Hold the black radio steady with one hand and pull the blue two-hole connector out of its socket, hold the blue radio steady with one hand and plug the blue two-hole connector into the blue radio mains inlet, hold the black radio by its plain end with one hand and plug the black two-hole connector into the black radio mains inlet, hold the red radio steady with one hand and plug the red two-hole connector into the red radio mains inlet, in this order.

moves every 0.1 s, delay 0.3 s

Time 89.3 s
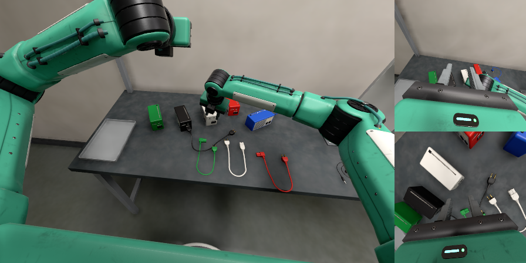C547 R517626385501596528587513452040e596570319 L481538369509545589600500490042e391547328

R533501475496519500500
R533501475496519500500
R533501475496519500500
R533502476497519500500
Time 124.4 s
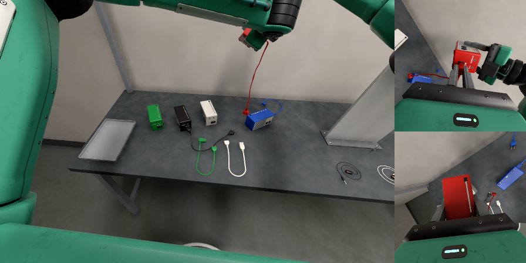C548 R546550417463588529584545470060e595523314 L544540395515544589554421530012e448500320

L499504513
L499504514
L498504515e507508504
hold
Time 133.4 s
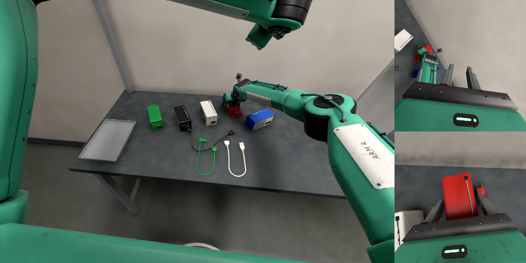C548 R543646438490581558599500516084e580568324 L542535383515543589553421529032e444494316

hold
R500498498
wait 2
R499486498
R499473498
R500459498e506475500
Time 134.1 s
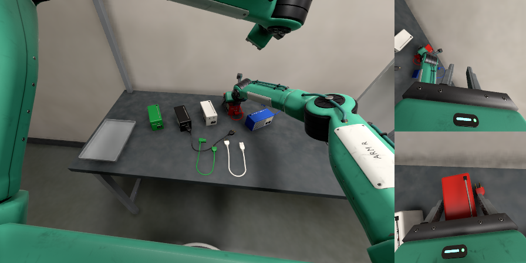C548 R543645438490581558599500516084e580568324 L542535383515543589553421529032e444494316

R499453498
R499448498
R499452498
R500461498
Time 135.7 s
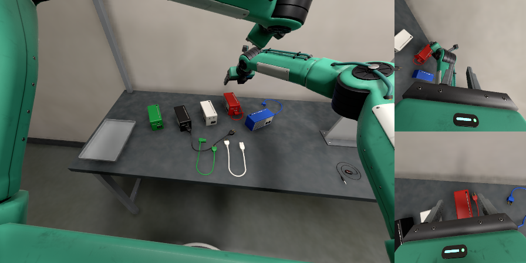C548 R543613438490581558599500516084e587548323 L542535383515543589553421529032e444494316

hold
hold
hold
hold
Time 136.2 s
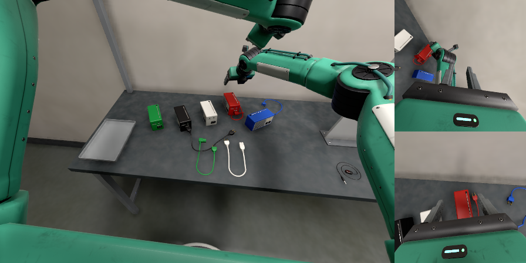C548 R543613438491581558599500516084e587548323 L542535383515543589553421529032e444494316

done
